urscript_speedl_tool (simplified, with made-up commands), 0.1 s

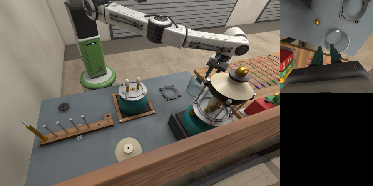R 418 470 556, -1 100 0, -75 -1 66, 26. Base. Camera 637, 3 75 67, 100 -4 0

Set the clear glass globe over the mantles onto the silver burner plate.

speedl(in_tool([-0.004, -0.002, 0.056, 0.00, 0.00, 0.00]), a=5)
rq_move(183)
set_base([0.000, 0.000, 0.00])
